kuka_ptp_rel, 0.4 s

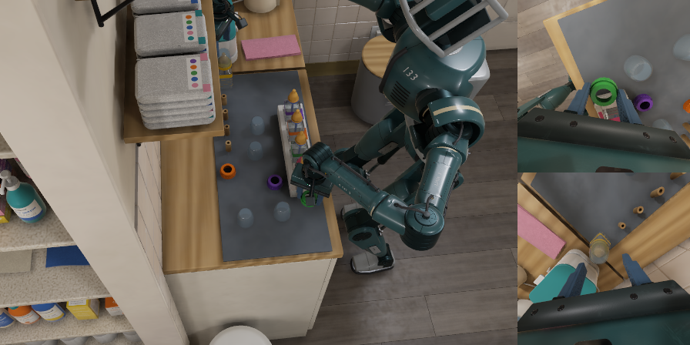R joints 106 21 -100 45 -77 98 -127, 615 -220 1084, 0 0 -100, 49 87 0, 66. L joints 105 64 -107 117 94 -84 -66, 399 273 967, 0 -1 -100, 88 -48 0, 47. Torso joints 397. Base. Camera 626 984 2290, -6 -52 -85, -100 9 1

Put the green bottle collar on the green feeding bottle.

R: PTP_REL {A1 -0.35, A2 0.18, A3 -0.08, A4 0.34, A5 -0.08, A6 -0.43, A7 0.14}
L: PTP_REL {A1 6.82, A2 -1.65, A3 4.80, A4 -1.60, A5 7.71, A6 -8.30, A7 29.32}
L: GRIP(38.4)
SET_torso({t1 3.9})
